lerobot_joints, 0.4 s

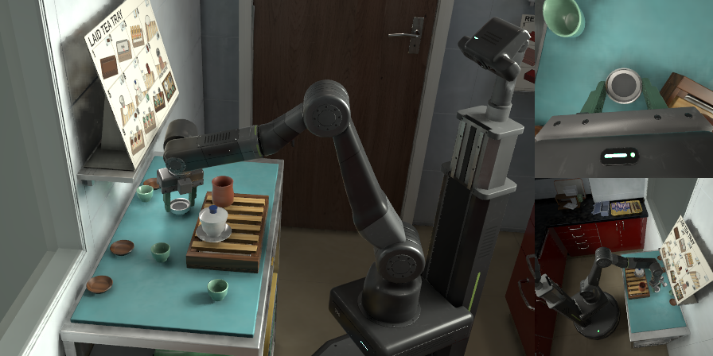R joints 30 35 70 -11 69 63, 502 -376 41, 0 -21 -98, -100 0 0, 56. Torso joints 247. Base. Camera 884 890 927, -39 -76 -52, -90 44 2
{"j1.pos": 30.0, "j2.pos": 35.1, "j3.pos": 69.5, "j4.pos": -11.2, "j5.pos": 69.5, "j6.pos": 63.2, "grip.pos": 51, "t1.pos": 246.6, "forward.pos": 0.0, "left.pos": 0.0, "turn_left.pos": 0.0}

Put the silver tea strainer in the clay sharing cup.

{"j1.pos": 30.0, "j2.pos": 35.0, "j3.pos": 68.8, "j4.pos": -11.1, "j5.pos": 70.4, "j6.pos": 63.0, "grip.pos": 42, "t1.pos": 246.6, "forward.pos": 0.0, "left.pos": 0.0, "turn_left.pos": 0.0}
